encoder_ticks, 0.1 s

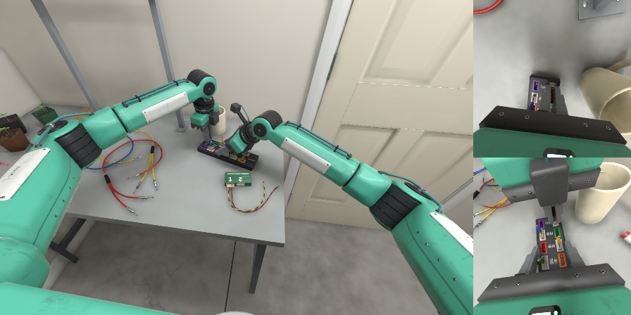R joints 64 12 -68 81 71 -55 -13, 671 138 36, 23 68 -70, 95 -32 0, 52. L joints 77 30 -75 74 77 -95 114, 709 205 40, 0 0 -100, 95 -31 -1, 6. Torso joints 538. Camera 136 13 531, 70 10 -71, 15 -99 0
2772,2186,1272,2966,2851,1425,1902,52,2924,2391,1197,2889,2920,965,3341,6,538

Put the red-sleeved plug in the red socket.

2766,2180,1261,2947,2848,1421,1896,52,2950,2389,1211,2888,2931,934,3341,0,538
